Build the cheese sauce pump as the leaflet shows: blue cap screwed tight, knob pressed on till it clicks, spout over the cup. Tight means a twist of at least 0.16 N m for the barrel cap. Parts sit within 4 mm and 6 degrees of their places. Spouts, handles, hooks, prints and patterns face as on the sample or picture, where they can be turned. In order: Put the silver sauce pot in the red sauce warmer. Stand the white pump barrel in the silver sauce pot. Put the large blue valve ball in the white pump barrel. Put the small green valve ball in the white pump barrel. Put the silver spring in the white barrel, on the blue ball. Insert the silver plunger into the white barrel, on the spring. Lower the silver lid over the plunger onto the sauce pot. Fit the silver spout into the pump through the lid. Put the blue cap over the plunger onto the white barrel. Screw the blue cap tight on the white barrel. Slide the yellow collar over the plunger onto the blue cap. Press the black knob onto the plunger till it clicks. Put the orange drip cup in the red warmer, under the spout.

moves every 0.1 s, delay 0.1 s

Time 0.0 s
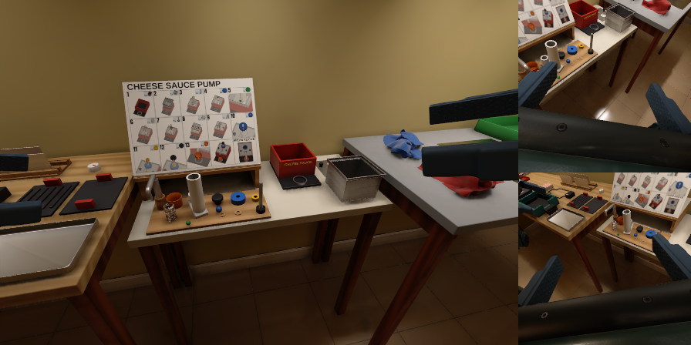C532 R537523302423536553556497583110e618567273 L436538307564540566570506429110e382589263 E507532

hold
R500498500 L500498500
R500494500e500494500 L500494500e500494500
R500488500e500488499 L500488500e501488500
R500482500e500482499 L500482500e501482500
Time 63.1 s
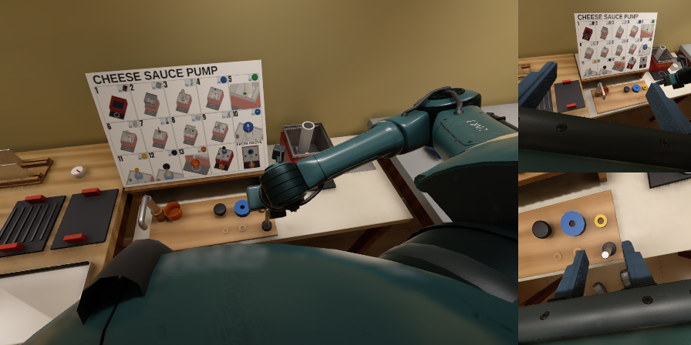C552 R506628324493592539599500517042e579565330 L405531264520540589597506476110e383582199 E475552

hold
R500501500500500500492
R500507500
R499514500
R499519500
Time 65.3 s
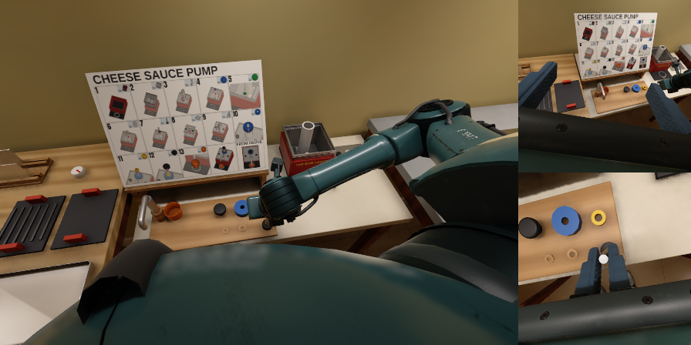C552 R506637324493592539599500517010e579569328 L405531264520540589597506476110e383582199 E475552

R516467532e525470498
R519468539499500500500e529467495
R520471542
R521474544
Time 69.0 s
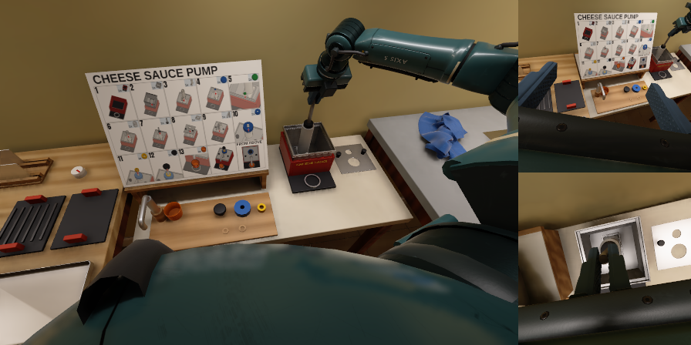C552 R540604396494592538599500517010e597546324 L405531264520540589597506476110e383582199 E475552

R500502500
R500504500
R500507500
R500508499
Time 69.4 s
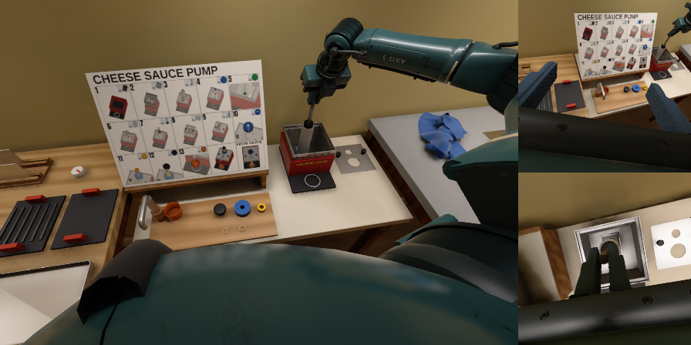C552 R540605397495593537599499517010e597546324 L405531264520540589597506476110e383582199 E475552

R500507499
R500507499
R500508500
R500508500
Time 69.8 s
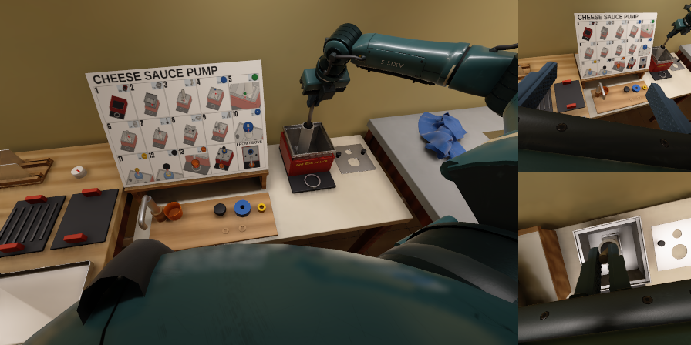C552 R540607397495592538599499517010e597546324 L405531264520540589597506476110e383582199 E475552

R500508499
R500508499
R500508499
R500509499
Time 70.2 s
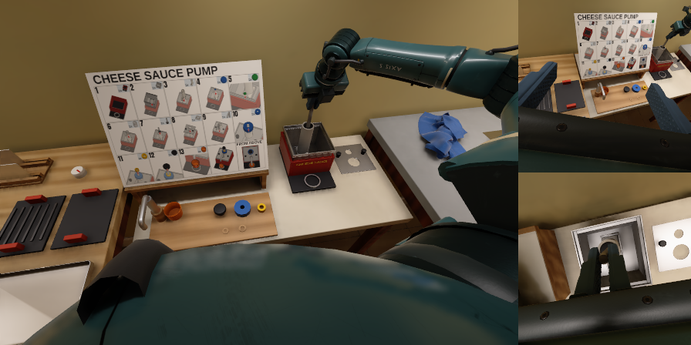C552 R540609397495592538599499517010e596547324 L405531264520540589597506476110e383582199 E475552

R500509499
R500508499
R500508500
R500508500
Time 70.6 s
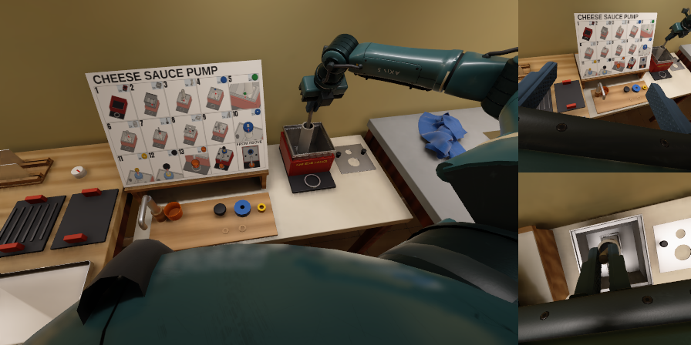C552 R540612396494592538599499517010e596548324 L405531264520540589597506476110e383582199 E475552

R500508499
R500508499
R500509499
R500509499
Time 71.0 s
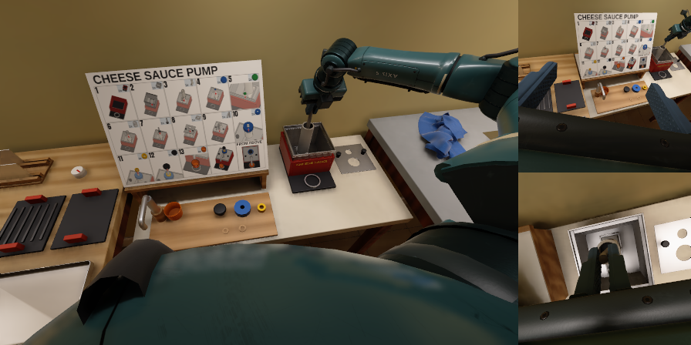C552 R540614397494592538599499517010e596549324 L405531264520540589597506476110e383582199 E475552

R500509499
R500508500
R500508500
R500508499
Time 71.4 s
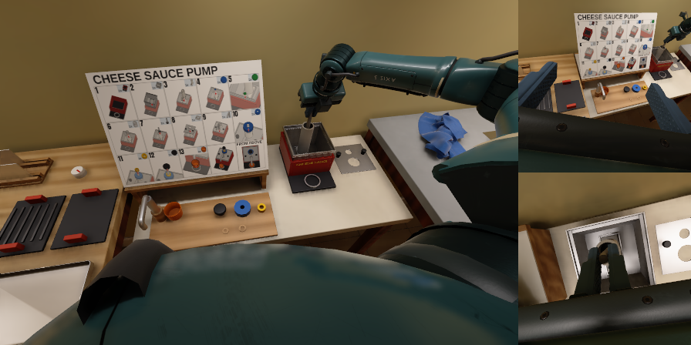C552 R540617397494592538599499517010e595549324 L405531264520540589597506476110e383582199 E475552

R500507499
hold
hold
R500502500
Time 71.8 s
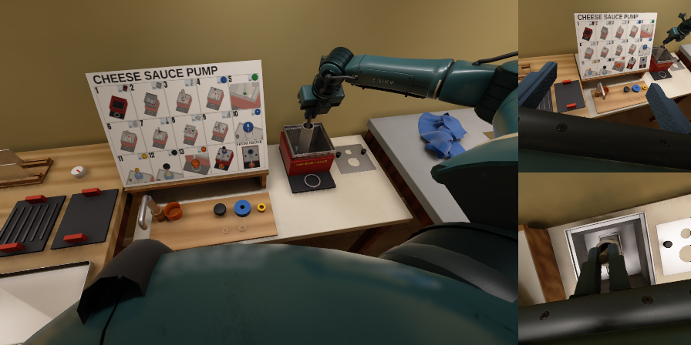C552 R540618397494592538599499517010e595550325 L405531264520540589597506476110e383582199 E475552

R500501500
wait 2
R500500499499500500525
R500497499
R500489499
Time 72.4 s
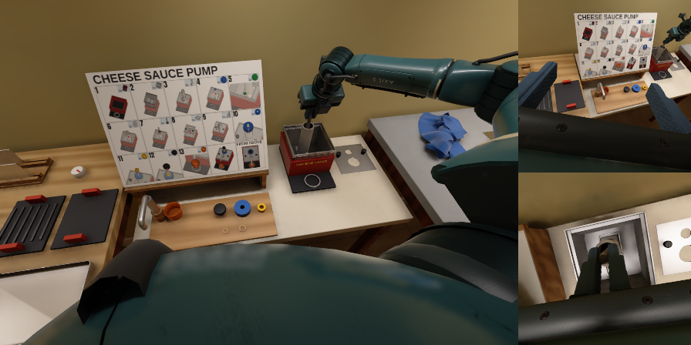C552 R540618396494593537599499517012e595550325 L405531264520540589597506476110e383582199 E475552

R500481500500501501500
R502476500499506501500
R504475500498512502500
R510480500497516502500
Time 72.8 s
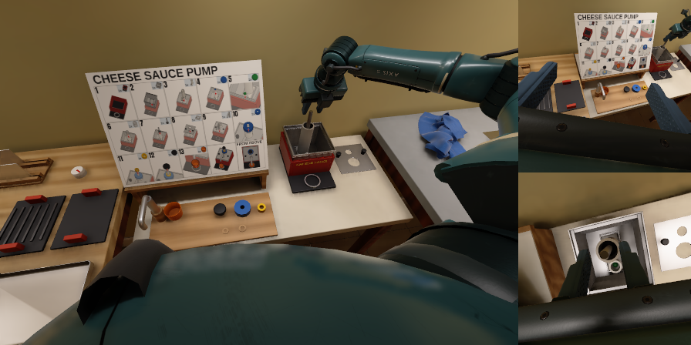C552 R540613396494593537599500515035e596548324 L405531264520540589597506476110e383582199 E475552

R517489500496517503500
R522502500496518503500
R523512500496519503500
R522519500496520502500
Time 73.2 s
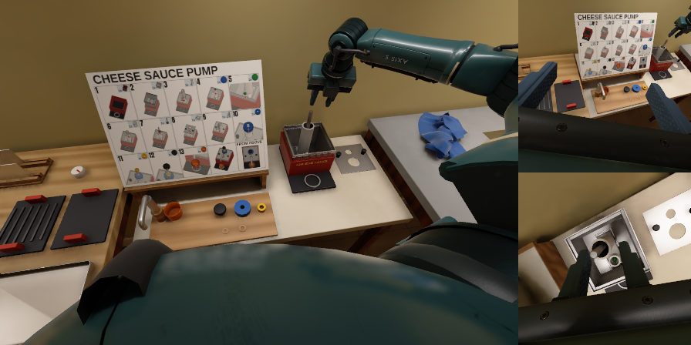C552 R546607396500594533599504489035e597547323 L405531264520540589597506476110e383582199 E475552

R520521500496520502500
R519523500496519503500
R519524500496519503500
R518523500496519503500e497503502
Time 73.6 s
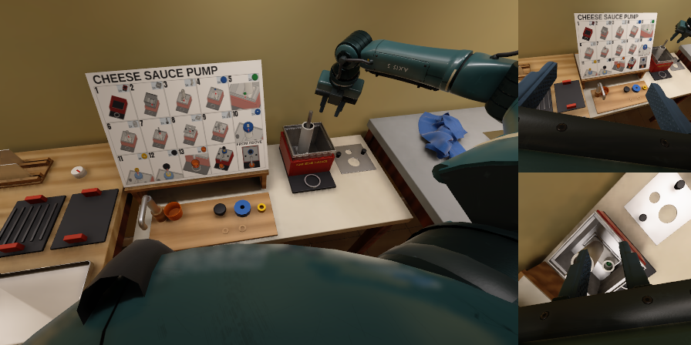C552 R555615396505596527592506461035e598549323 L405531264520540589597506476110e383582199 E475552

R517523499496519502500
R517523499496520502500
R516524499497520503500
R516525500497519503500
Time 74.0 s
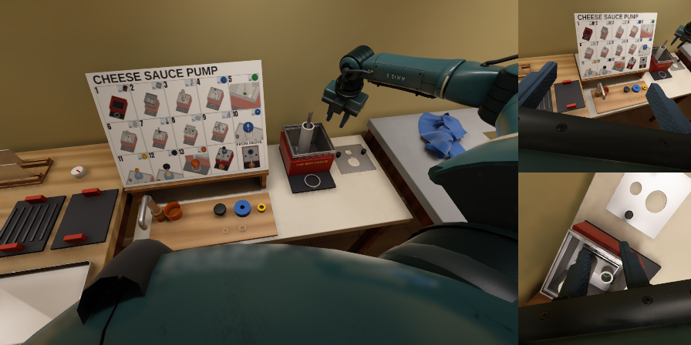C552 R562625396508598519577506437035e596551324 L405531264520540589597506476110e383582199 E475552

R515524500496519503500
R514525499496519503500
R513525499496520503500
R512526499496519503500
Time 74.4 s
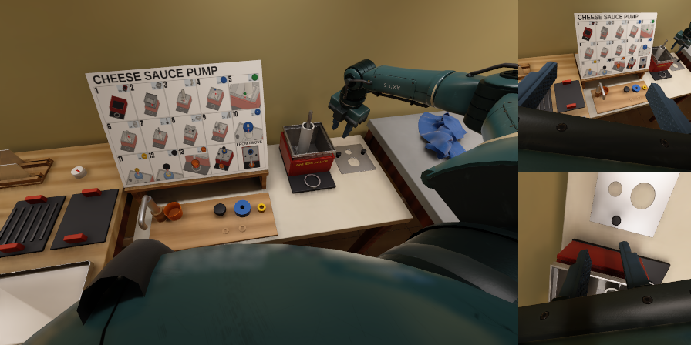C552 R569635396508599511556505417035e593555325 L405531264520540589597506476110e383582199 E475552

R511526499496519503500
R509526499496519502500
R507525499497518502500
R503520499498513502500
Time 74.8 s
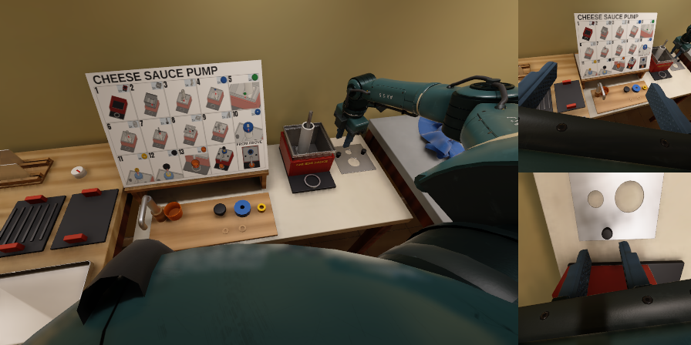C552 R573645395507600505534502406035e588561327 L405531264520540589597506476110e383582199 E475552

R502514499498509501500
R500507500499505500500
R500502500
hold
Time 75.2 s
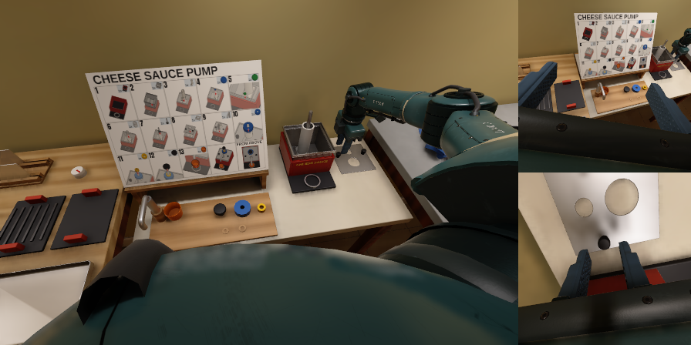C552 R574653395505600500516499401035e583565328 L405531264520540589597506476110e383582199 E475552

hold
hold
R500507500
R500515501
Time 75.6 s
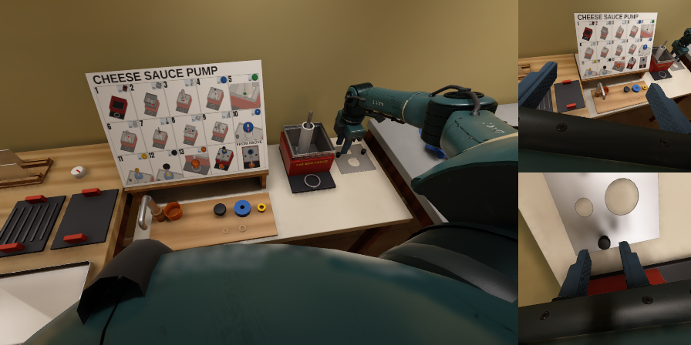C552 R574653395505600500516499401035e583565328 L405531264520540589597506476110e383582199 E475552

R499520500
R499521500500499500500
R500519500
R500516500
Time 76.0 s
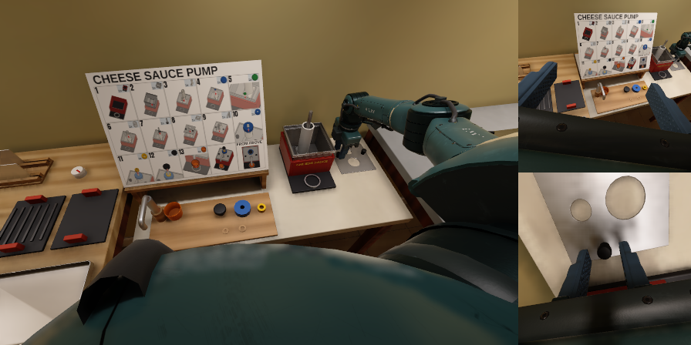C552 R574661395505600500517499401035e577570329 L405531264520540589597506476110e383582199 E475552

R500509500
hold
hold
hold
R500502500500500500473
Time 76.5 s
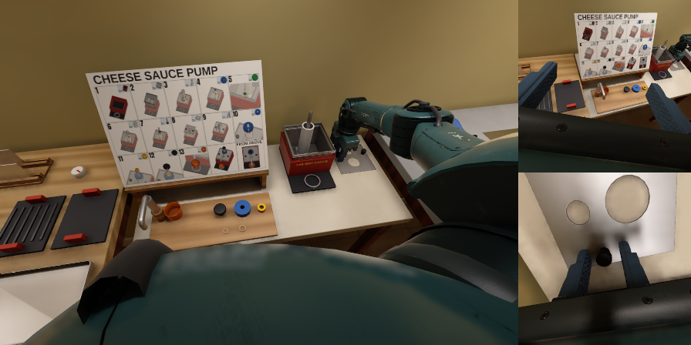C552 R574663395505600500517499401035e572573329 L405531264520540589597506476110e383582199 E475552

hold
hold
hold
hold
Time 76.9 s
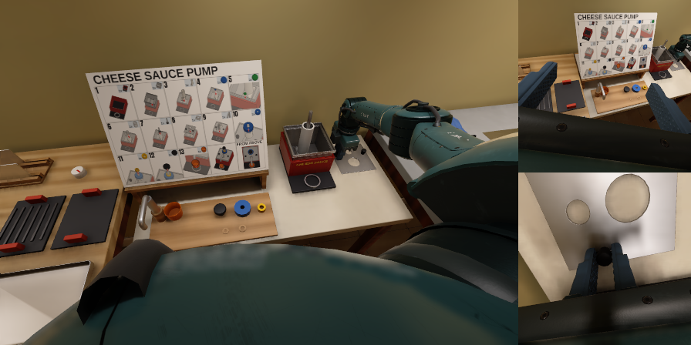C552 R574663395505600500517499401018e572573329 L405531264520540589597506476110e383582199 E475552

hold
R501496500
R500487500
R501471500500498500500
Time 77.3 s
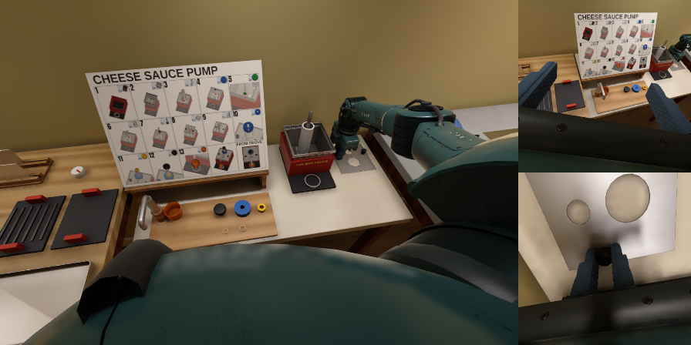C552 R574663395505600500517499401017e573572329 L405531264520540589597506476110e383582199 E475552

R500456499500496500500
R500448496500494500500
R500448493500492500500
R501458491499487500500
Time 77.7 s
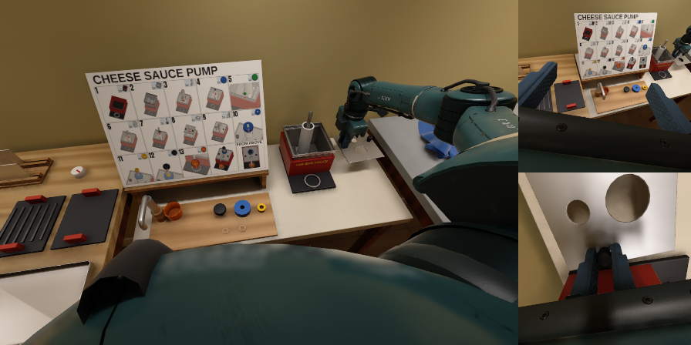C552 R574645394505600501523500403017e587562327 L405531264520540589597506476110e383582199 E475552

R501472491499480500500
R501481491500474500500
R501485491500472500500
R501485490500472500500
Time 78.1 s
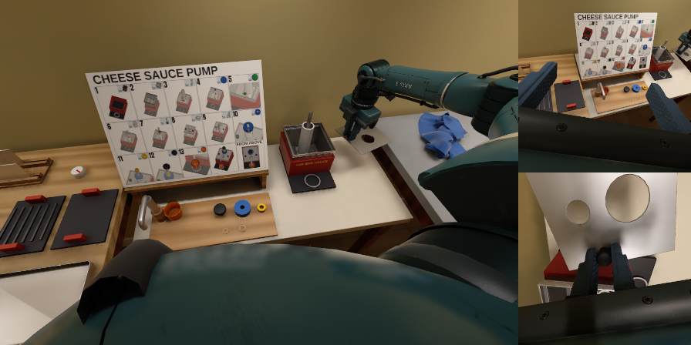C552 R575634390504600502551499414017e596555323 L405531264520540589597506476110e383582199 E475552

R501486489500472499500
R502486489500472499500
R501486489499473500500
R501486490499473500500
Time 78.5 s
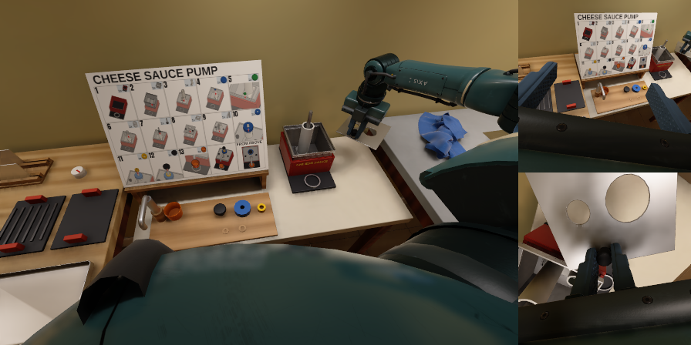C552 R575628386504600503581499442017e602551319 L405531264520540589597506476110e383582199 E475552

R500485490500472500500
R500485490500472500500
R500485490500473500500
R499485491500473499500
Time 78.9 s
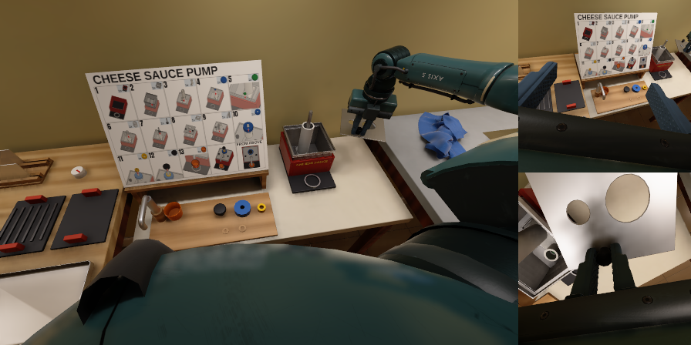C552 R575622381502600503598499478017e606548315 L405531264520540589597506476110e383582199 E475552

R499484492500473499500
R498483493500472500500
R497482493500472500500
R496482495500472500500
